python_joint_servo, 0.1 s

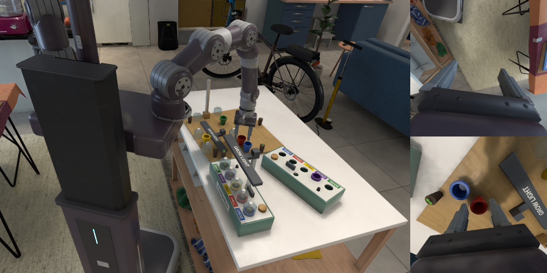R joints 36 60 14 91 0 15 -38, 388 -424 57, 0 0 -100, -4 100 0, 49. L joints 45 25 8 105 0 41 -45, 338 462 295, 0 0 -100, 0 100 0, 94. Torso joints 834. Base. Camera -691 -436 803, 80 14 -58, 21 -97 6
right.servo_j([0.624, 1.039, 0.245, 1.594, -0.002, 0.263, -0.665])
right.gripper.move(0.049)
left.servo_j([0.782, 0.443, 0.136, 1.840, 0.000, 0.723, -0.782])
left.gripper.move(0.094)
torso.move(0.834)
base.move(0.000, 0.000, 0.000)

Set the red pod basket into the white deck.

right.servo_j([0.623, 1.049, 0.247, 1.586, -0.002, 0.257, -0.663])
